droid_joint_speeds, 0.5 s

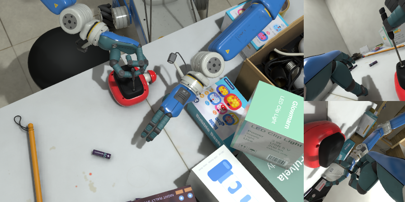R joints -13 82 -14 121 30 14 -46, 521 -305 126, 98 3 -18, -3 100 1, 0, tips 16 36 107, 19 54 108, 6 45 63. L joints 63 3 -69 55 7 -9 73, 634 -290 50, 21 -62 -76, -65 49 -58, 85, tips 15 3 124, 21 -97 125, 4 -97 125. Torso joints 503. Base. Camera 1125 -509 1289, -41 17 -90, 29 96 6

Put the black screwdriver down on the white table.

[0.73, 0.20, -0.75, -0.48, -0.64, 0.92, 0.67, 1.00, 0.002, 0.001, 0.000, 0.000, 0.000, 0.000, 0.000, 0.000, 0.000, 0.00, 0.00, 0.00, 0.01, 0.00, 0.00, 0.00, 0.12, 0.000, 0.000, 0.000, 0.000, 0.000, 0.000, 0.000, 0.000, 0.000, 0.000, 0.000, 0.000, 0.000]
